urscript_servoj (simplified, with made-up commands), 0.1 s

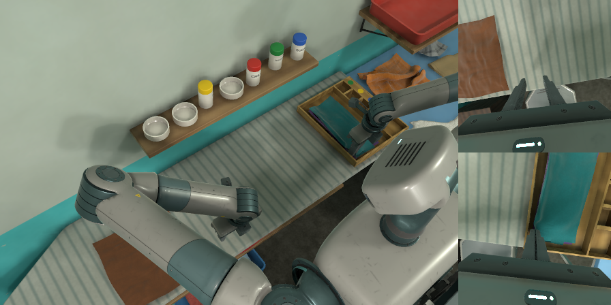R joints 78 82 -115 127 57 -58 58, 400 -452 35, 14 0 -99, -4 -100 0, 2. L joints 92 19 -126 135 -127 70 -59, 411 77 75, 21 -2 -98, -9 -100 0, 46. Torso joints 757. Base. Camera -24 453 1312, 44 -37 -82, -62 -78 2
right: servoj([1.3593, 1.4285, -1.9993, 2.2106, 0.9952, -1.0132, 1.0080])
right: rq_move(251)
left: servoj([1.6094, 0.3276, -2.2052, 2.3570, -2.2180, 1.2163, -1.0313])
left: rq_move(163)
set_torso([0.757])
set_base([0.000, 0.000, 0.0000])

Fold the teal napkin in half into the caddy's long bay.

right: servoj([1.3568, 1.4240, -1.9983, 2.2150, 0.9914, -1.0157, 1.0167])
right: rq_move(255)
set_base([0.000, 0.000, 0.0001])
